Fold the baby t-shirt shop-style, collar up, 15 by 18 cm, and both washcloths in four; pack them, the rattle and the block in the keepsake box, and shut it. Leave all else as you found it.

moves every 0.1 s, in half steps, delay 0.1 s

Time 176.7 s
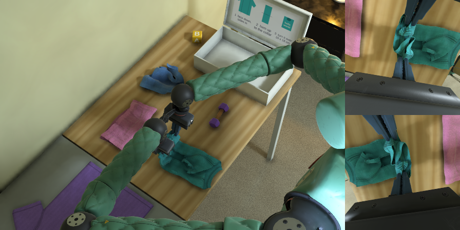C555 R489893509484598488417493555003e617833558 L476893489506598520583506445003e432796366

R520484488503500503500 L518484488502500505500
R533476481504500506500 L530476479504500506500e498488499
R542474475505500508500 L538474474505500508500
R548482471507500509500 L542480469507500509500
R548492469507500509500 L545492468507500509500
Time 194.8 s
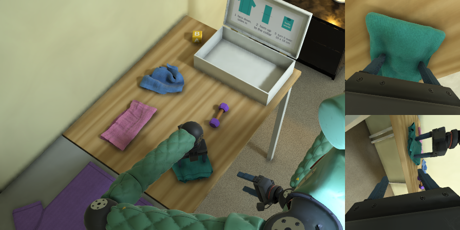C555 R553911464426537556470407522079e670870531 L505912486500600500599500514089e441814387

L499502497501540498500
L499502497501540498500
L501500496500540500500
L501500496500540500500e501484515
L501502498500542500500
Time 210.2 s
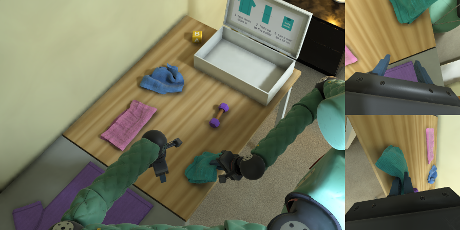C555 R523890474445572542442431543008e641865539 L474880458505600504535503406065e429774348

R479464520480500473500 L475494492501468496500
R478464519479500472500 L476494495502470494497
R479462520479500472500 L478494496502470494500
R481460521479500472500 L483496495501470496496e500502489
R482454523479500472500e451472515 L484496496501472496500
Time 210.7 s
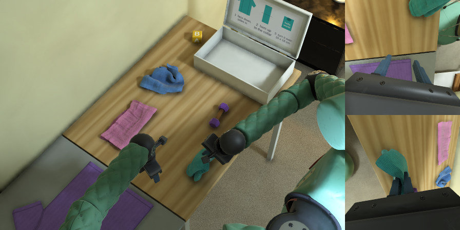C555 R517881479466590526428457554008e629860543 L467880456508599508560502420055e429775341

R486454525480500473500e455468517 L486496497502476494496
R489452528480500473500e455444532 L490496498502476494500
R493452529479500472500e459422550 L493498497502476494500
R504448534483500478500e472402560 L496496500502482494500
R515444538486502482500e491396563 L497498501501488496500
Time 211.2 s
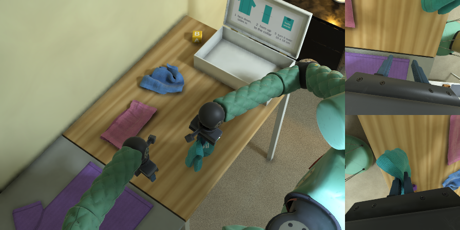C555 R513870486489599509421486559008e619844553 L464880456510599512576500435051e429776336

R526442544488500487500e508390561 L501496503501492498500
R531450547491500490500e521396556 L504496501501496498500
R529466535494500493500e522436532 L504496500501498498500
R523476524496500494500e516470515 L503498499
Re505494504 L501498498502498501500
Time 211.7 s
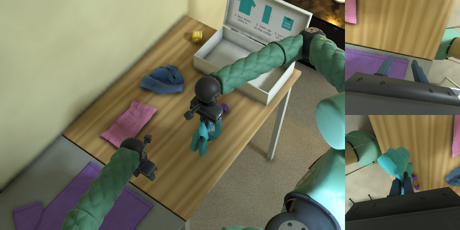C555 R519858497499600501420499560008e624823564 L463879456512598513579498439051e429777335

hold
L503498499500500500500
hold
R504498501
hold
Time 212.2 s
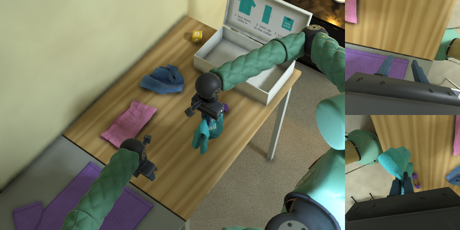C555 R520857497500600500420500560008e624823564 L463880456512598513580498440051e429777335

hold
R506498502 L504496501
hold
hold
hold
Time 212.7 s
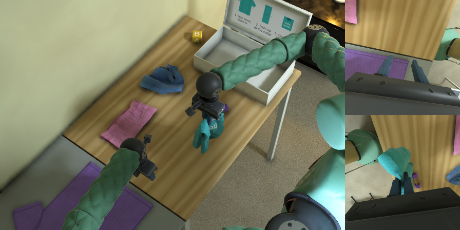C555 R520858498500600500420500560008e625823565 L463879456512598513580498440051e429777335

hold
hold
hold
hold
hold
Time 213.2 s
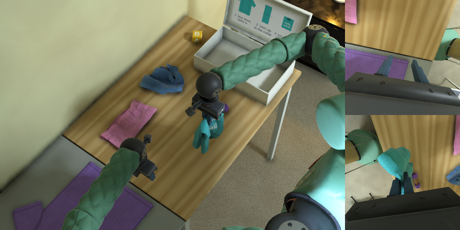C555 R520858498500600500420500560008e625823565 L463879456512598513580498440051e429777335

hold
hold
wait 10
R508494507
R514490518
R523484535
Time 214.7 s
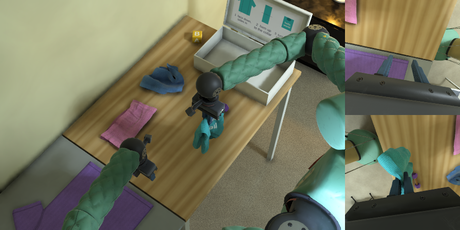C555 R521857499500600500420500560008e627822565 L463880456512598513580498440051e429777335

R532480549
R543478562
R548476570
R551476573
R553478574
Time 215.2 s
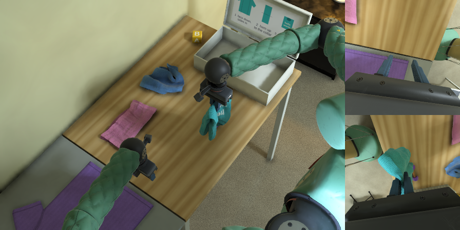C555 R530852514500600500420500560008e645815569 L463879456512598513580499440051e429777335

R553480574 L503498499
R553484572
R556488571
R557490569499500497500
R559490568498500495500e563468497
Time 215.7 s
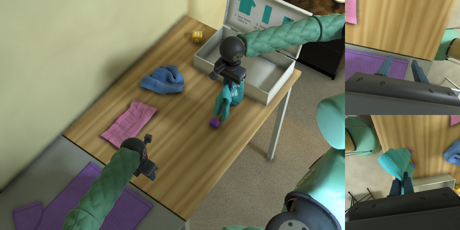C555 R546849535500600500420500560008e667807569 L464879457512598513580499440051e429777335

R559492568498502495500
R559492568498502495500
R559494568496500494500 L501498498
R559492568498500495500
R560494566498500495500
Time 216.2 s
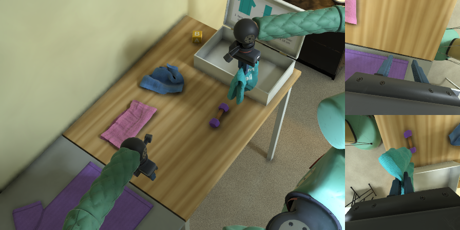C555 R560848552505600497420506560008e685799566 L464879457512598513580498440051e429777335

R559496568498500495500
R558496566496500494500
R558496566496500494500
R557496567496500494500
R557498569497500492500
